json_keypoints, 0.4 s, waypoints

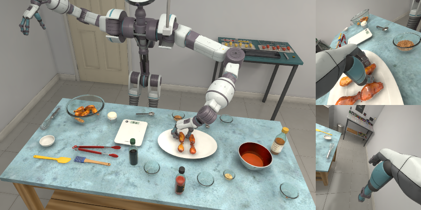R 192 -740 449, 1 0 -100, 94 -34 1, 119, tips 21 -14 152, 30 130 154, 6 130 155. L 552 412 28, -9 -3 -100, -10 99 -2, 40, tips 21 -27 153, 29 -88 154, 5 -88 155. Base. Camera 1605 469 1060, -78 -16 -61, -22 97 3
{"right": {"points": [190.7, -740.0, 568.7, 126.4, -716.5, 448.1, 257.3, -763.3, 449.3], "thumb": [21.3, -13.7, 151.9], "index": [29.9, 129.6, 153.6], "middle": [5.8, 130.3, 154.5]}, "left": {"points": [563.2, 414.6, 147.5, 549.0, 441.5, 27.5, 555.3, 381.5, 28.5], "thumb": [21.3, -27.4, 153.3], "index": [29.4, -88.3, 154.2], "middle": [5.5, -88.0, 154.7]}, "base": [0.0, 0.0, 0.000]}

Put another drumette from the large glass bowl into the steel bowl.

{"right": {"points": [190.9, -740.1, 568.5, 126.5, -716.5, 448.0, 257.4, -763.3, 449.1], "thumb": [21.2, -13.5, 151.9], "index": [30.0, 129.5, 153.6], "middle": [5.7, 130.2, 154.5]}, "left": {"points": [564.2, 414.7, 167.6, 550.1, 441.2, 47.6, 556.3, 382.0, 48.6], "thumb": [21.4, -27.6, 153.4], "index": [29.4, -87.6, 154.2], "middle": [5.4, -87.6, 154.7]}, "base": [0.1, 0.0, 0.000]}
